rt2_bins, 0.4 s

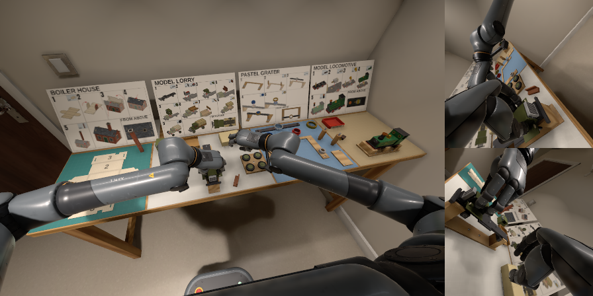R 578 -149 111, 54 15 -83, 40 82 41, 27, tips 17 25 123, 26 69 125, 6 68 125, -13 40 66. L 473 -27 101, 29 3 -96, -14 99 -1, 29, tips 16 -23 123, 25 -67 124, 6 -69 124, -14 -43 56. Base. Camera 128 -13 608, 67 -11 -74, -16 -99 0

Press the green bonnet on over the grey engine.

0 128 128 128 128 128 128 183 128 128 128 128 128 128 128 128 128 128 128 128 127 128 131 128 128 128 171 124 158 139 129 111 133 128 112 134 128 128 128 128 128 128
